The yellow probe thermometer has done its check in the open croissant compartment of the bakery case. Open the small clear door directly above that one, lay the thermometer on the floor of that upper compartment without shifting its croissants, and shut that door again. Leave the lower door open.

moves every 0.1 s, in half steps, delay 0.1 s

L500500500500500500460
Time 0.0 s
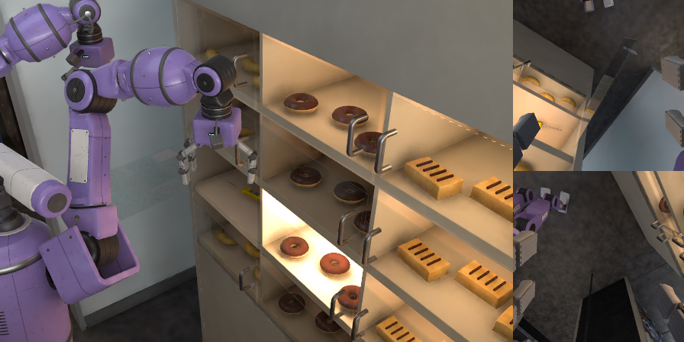C533 R479665497500600500599500484128e405626528 L391656584500600500401500515128e323630548

R504508489496504501500 L509504498499496496460
R513518471487510503500 L520510496497490490460
R521530454478516505500 L536518496492482484500
R526536440471520506500e551524530 L550526498488476476460
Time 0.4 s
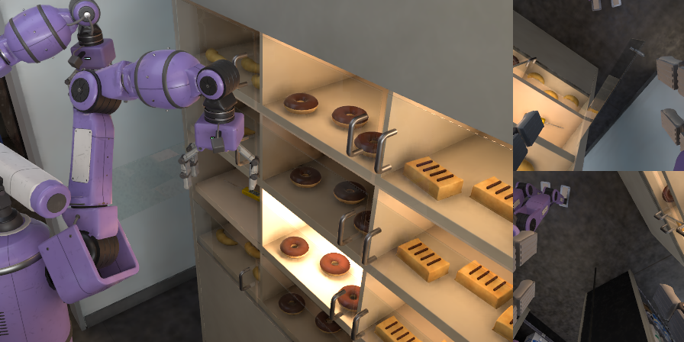C533 R481667492498600493598500479128e407627530 L393658583505600498401505510115e323630548

R528540427465524505500e556530534 L561532496486472470460
R526540412458526503500e566538536 L567534494482468468460
R524538400454526504500e574548540 L570534491478466467460
R523534396451524504500e579556539 L570534491475466466473
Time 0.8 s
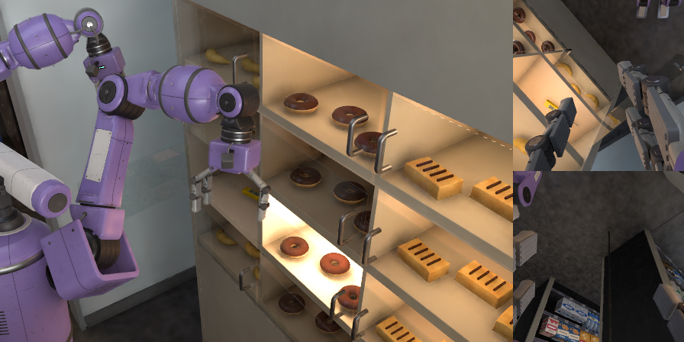C533 R487676475491594468592496462128e420634537 L407665582528596490404526486045e319633552

R520526393449520504500e579562536 L572532493475466466500
R516520391446518503500e579568533 L573534491470468467500
R516512391444514505500e579576530 L572536493468470467500
R515504392443510503500e580580522 L572532493466470468500
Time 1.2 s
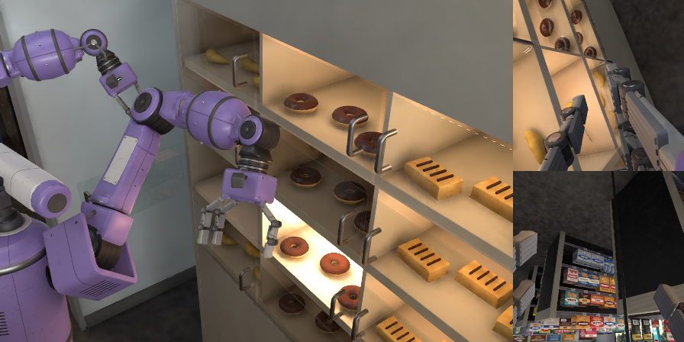C533 R491681452481575437586482452128e437646544 L423673580553583481420541456028e315636557

R516498391443506503500e580584515 L572528490465472470500
R518494389442502501500e579592510 L572534490463474471500
R522490388442494501500e577596502 L574530489463478471500
R527488392442488501500e574600496 L574528489460480471500
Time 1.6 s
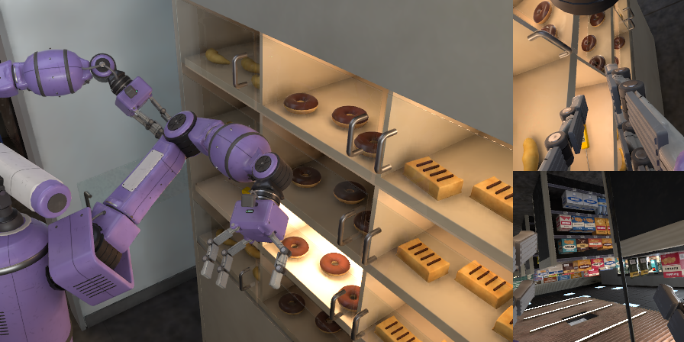C533 R495681428477543413585465460128e455664547 L439679578574563475441541431028e314643565

R535490398443478500500 L572530490459480472500
R546494405445466496500 L574530489457482473500
R555496426450456492500 L575524485457486473500
R566502454456448487500 L574524486454488473500
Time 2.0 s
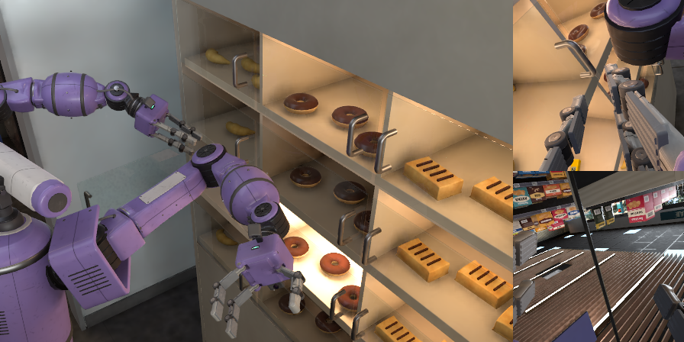C533 R502679408491508401588455488128e471686544 L453684576586541471457529414028e317655575

R571502488462444482500 L573520484454492473500e542608548
R570500522466442481500 L570516484456494474500e549616540
R566498549468442483500 L567510484468494480500
R559496565466442484500 L560508484484496490500
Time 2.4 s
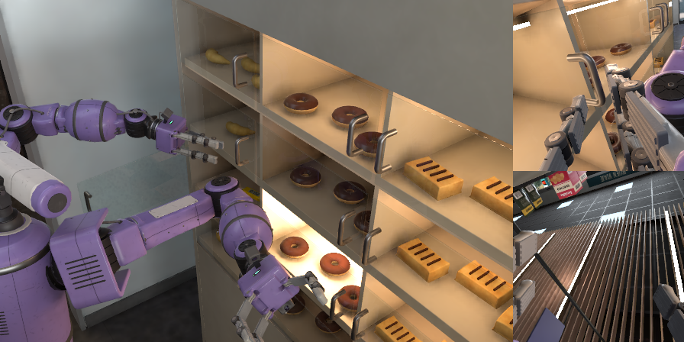C533 R518679405533474409574448542128e477710541 L471689572594511468467503406028e327677585

R548498577462442485500 L549502481
R536502587460444486500e482654466 L537502482499500498472
R518506597457448489500e470662455 L530504489
R501512605454450488500e460660442 L526502494
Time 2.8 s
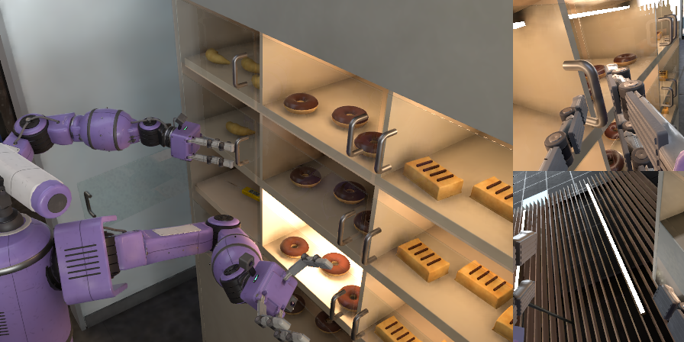C533 R527679423561447441542460581128e475739537 L481690568594507468468500405028e337685584

R481520606454452488500 L519502495
R463526600454454488500
R450532593454458488500
R441538585457462489500
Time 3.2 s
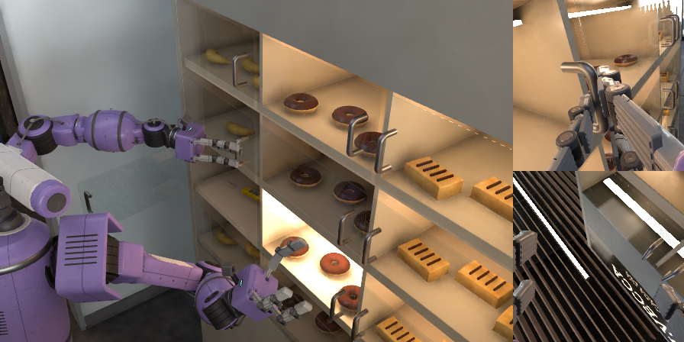C533 R522683445569429486508489599128e464771524 L483690568594507468468499405011e341685583

R436536573461468488500
R436532558467472488500e447556448
R445528543475478492500e461538462
R459520532481484492500e471526472
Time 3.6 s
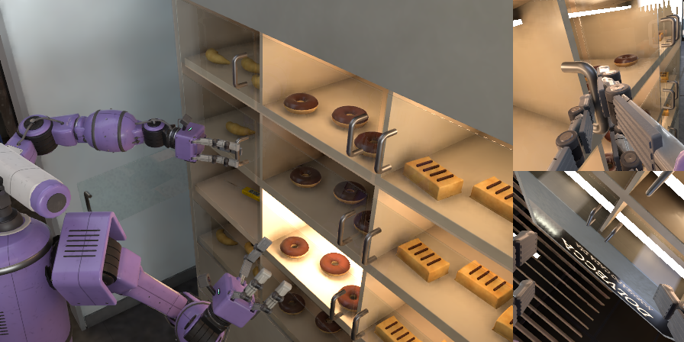C533 R508690460562425521486516598128e450789510 L483690568594507468468499405011e341685583

R474512519488490495500
hold
R501504502
hold
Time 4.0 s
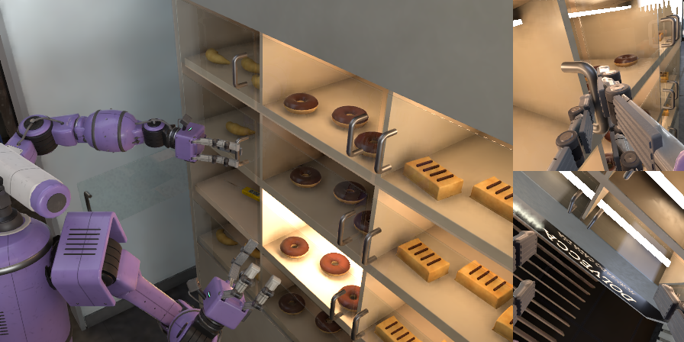C533 R503692463559425530481523595128e446793506 L483690568594507468468498405011e341685583

hold
hold
R504500499
hold
R504502499
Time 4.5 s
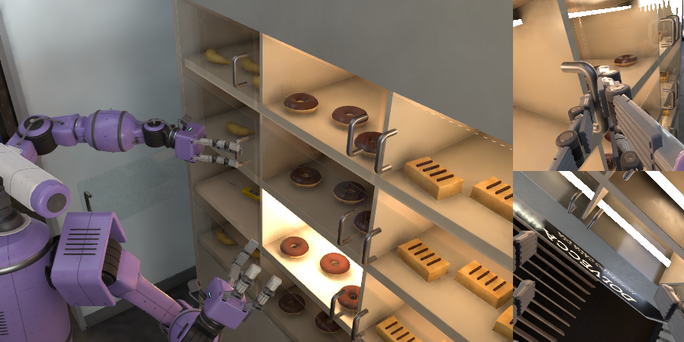C533 R503692463558425530481523595128e446793506 L483690568594507468468498405011e341685583

hold
hold
R503502503497498500500
R497506518489498496500 L498500491503502497500
R494512536478500495500 L489500486
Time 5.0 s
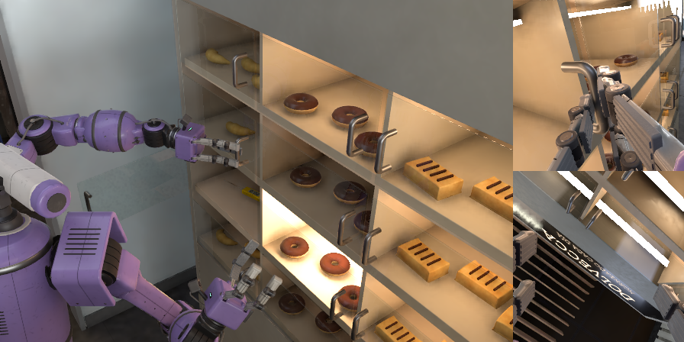C533 R503693464558425532480525595128e446793506 L483690568594507468468499405011e341685583

R487520557464500491500e483512483 L479500481504504499500
R480524571454498486500e484514474 L470500476504506499500
R478532583446496482500e482516466 L456500472503508497500
R477538592441494482500e485516460 L446500469503508497500
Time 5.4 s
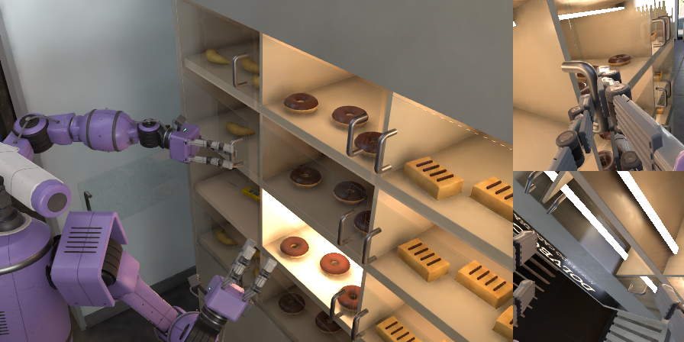C533 R500697478552433553483552584128e443796502 L478690565594508466466499406011e337684584

R475542596440490477500e491512458 L431500466503510497500
R472546595441488476500e495510460 L414500465502512496500
R470548592444486473500e498506463 L402500466502512496500
R469548591446484472500e505504465 L398500470502512496500
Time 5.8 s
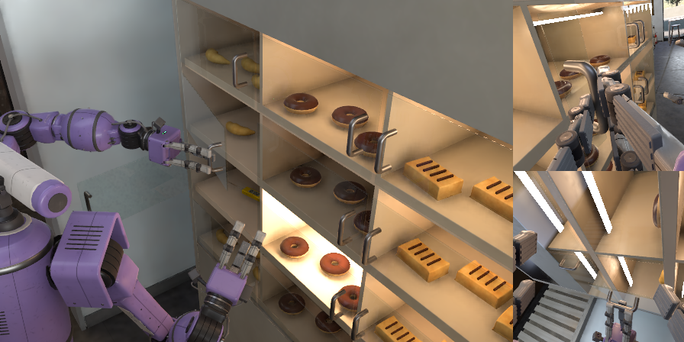C533 R495706496539451578490582557128e440799495 L465690559591508460460498408011e324684587

R469548591447482471500e510498468 L397500479503514497500
R469550591447480471500e513498466 L396500484502514496500
R469550588450478471500e513498443 L397500492502512496500
R469550588451476473500e517496436 L395500498502512496500
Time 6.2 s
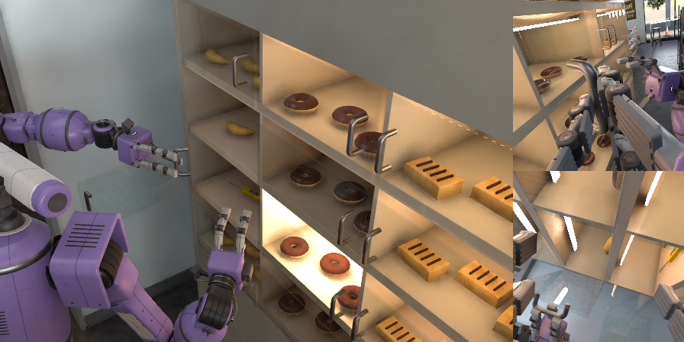C533 R488717519517483597507598516128e441799488 L440690555587508451450499413011e304685588

R468548586454476473500e524490431 L394500504502512496500
R469548588456478474500e535482442 L397500510500514497500
R470548589457480476500e547474443 L397500517500514497500
R470546589458482475500e555466463 L400500523500512497500
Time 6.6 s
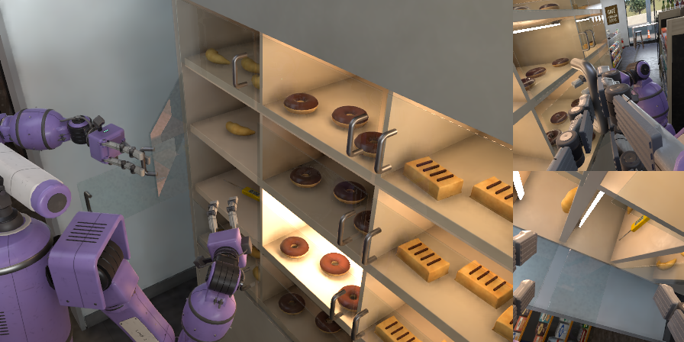C533 R481728538500515599527595485128e446797475 L417690557581508442442499419011e285687585

R469546588460486476500e559462487 L400500530502510499500
R467546589461490475500e568452485 L403500536502512499500
R469546588463492474500e572446493 L405500542500512497500e447510476
R469546585466496471500e566448523 L410500545500510497500e455508477
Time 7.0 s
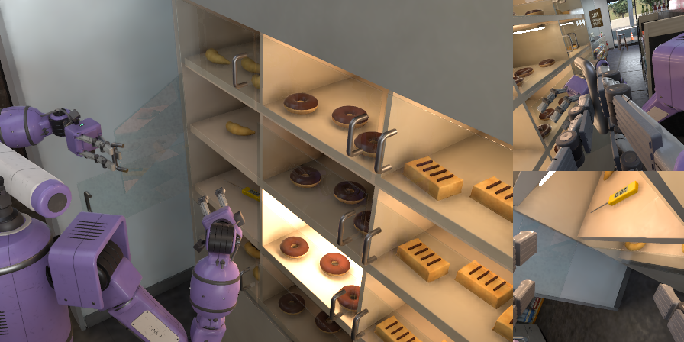C533 R475737556495541591544583465128e459788470 L398690563576508435435499424011e270689580

R470548587469500469500 L419500546500510497500e465510482
R469550585471504465500 L430500544500508497500e478512489
R469550585476508458500 L448500535500506497500e486508493
R472550583483508452500 L465500524500504497500
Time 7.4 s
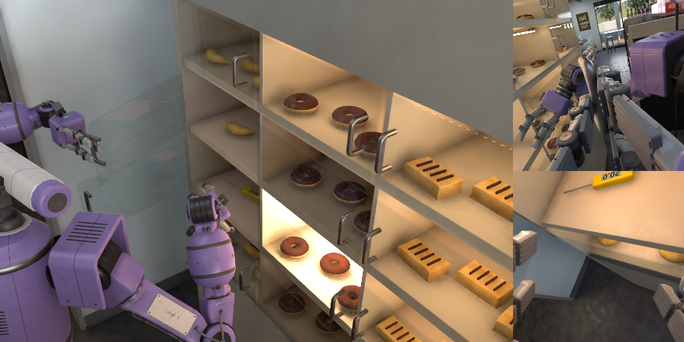C533 R468749577510564576563555445128e472778478 L380690574570508429429499430011e263691577

R481552583491508448500 L482500512
R495548585498506447500
R520534584502502462500
R546520581505500478500e493502532
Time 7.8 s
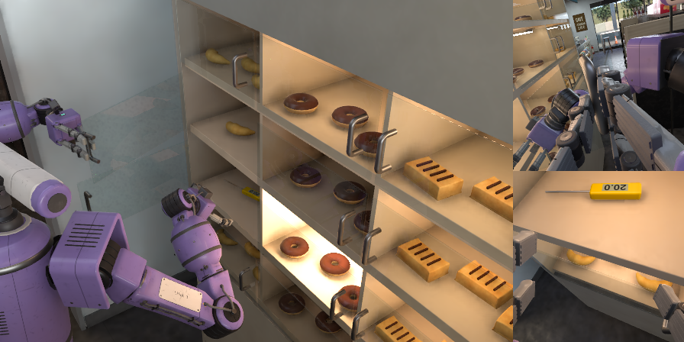C533 R465760593536562570574527439128e476772491 L376690577569508428428499431011e262691576

R557508572504500489500e493502529
R557502559
R545496546
R533498530
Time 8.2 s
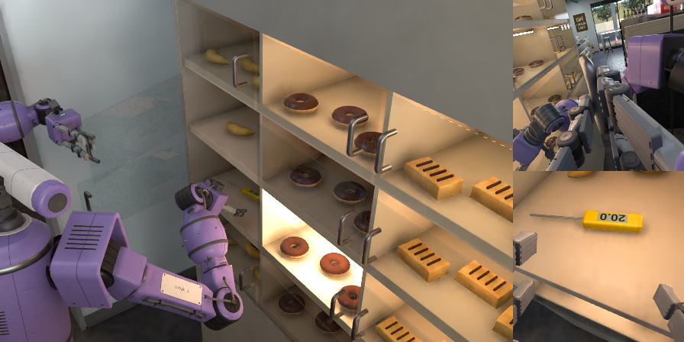C533 R477763610542557571576520438128e475771498 L377690577569507428428499431011e262691576

R517496514
hold
R500498500
hold
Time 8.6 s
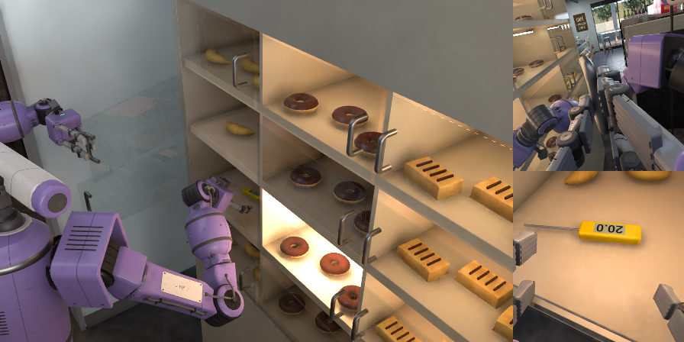C533 R480763613542556571576520439128e476770500 L377690577569507428428500431011e262691576

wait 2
R497498500
hold
R497498500
hold
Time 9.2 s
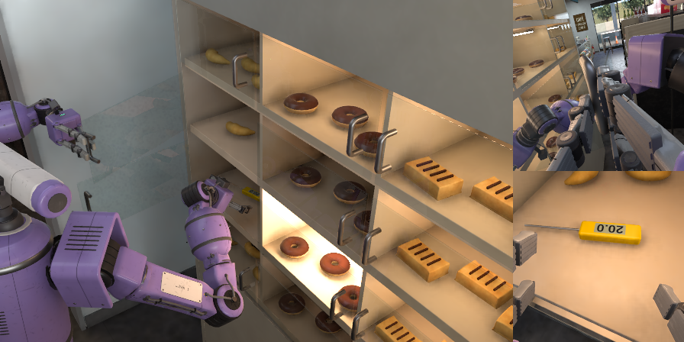C533 R479762613542556571576520439128e476770500 L377690577569507428428500431011e262691576

hold
R512500511
R526500525
R540502539
R549506547
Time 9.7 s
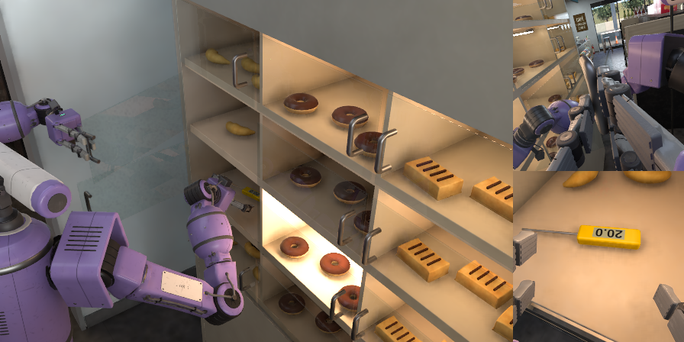C533 R482763616542556571576521439128e476770501 L377690577569507428428500430011e262691576

R548510549
R541514544
R531516534
R522516526
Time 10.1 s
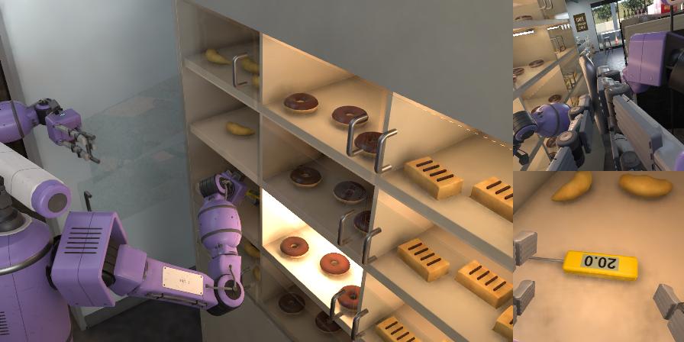C533 R492765626542556571576520439128e476767507 L377690577569507428428500430011e262691576

R514514520
R511512517
R508506509
hold
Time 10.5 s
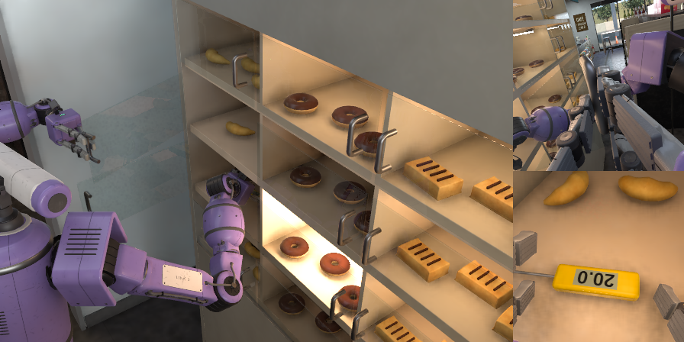C533 R496768631542556571576520439128e475767510 L377690577569507428428500430011e262691576

R499500498
hold
R500500500501500502460
R500500500501500502460
R499500498500500500460
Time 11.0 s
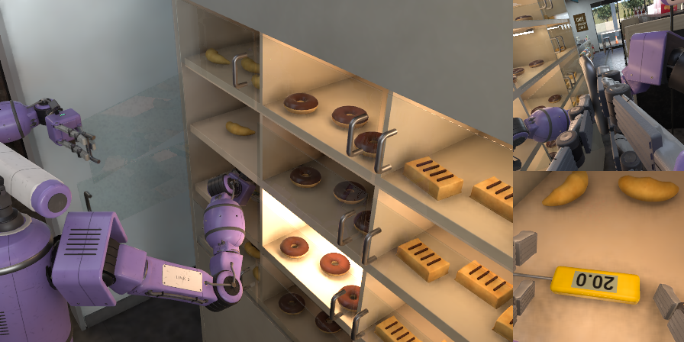C533 R497768631542556571576521439128e475767510 L377690577569507428428500430011e262691576

hold
R500498500500500500463
hold
hold
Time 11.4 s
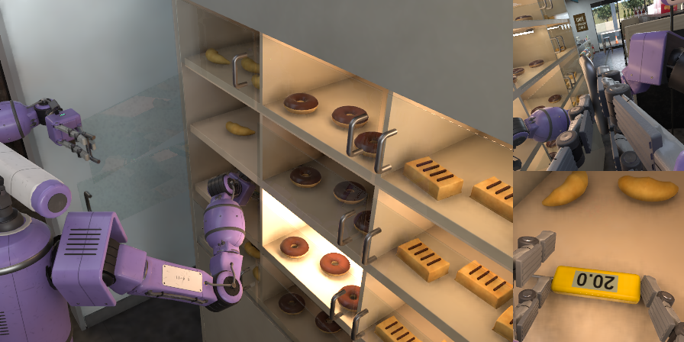C533 R497768631542556571576521439100e475767510 L377690577569507428428500430011e262691576

hold
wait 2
R491492489
R481486477
R473482468
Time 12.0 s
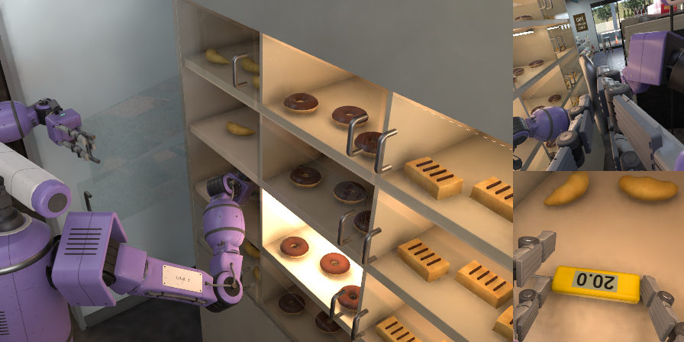C533 R496767630542556572576521439100e475767509 L377690577569507428428500430011e262691576

R465480461
R451482450e507504471
R440484440
R434490433
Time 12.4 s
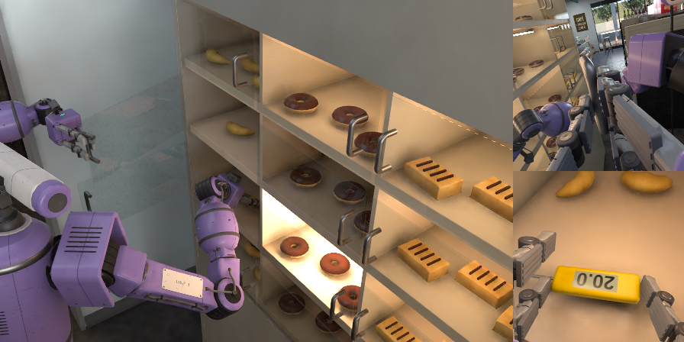C533 R488764622542556572576521439100e476769504 L377690577569507428428500430011e262691576

R430492431
R429488429
R433480431
R442460436
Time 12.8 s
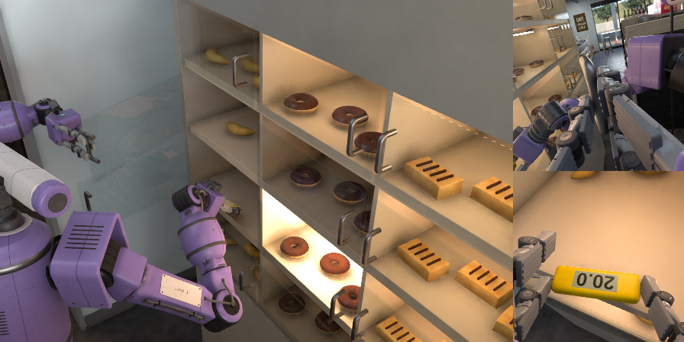C533 R473761607542556572576521439100e475772497 L377690577569507428428500430011e262691576

R454438444
R470418455e519464536
R485408466e528446547
R495402475e546416540
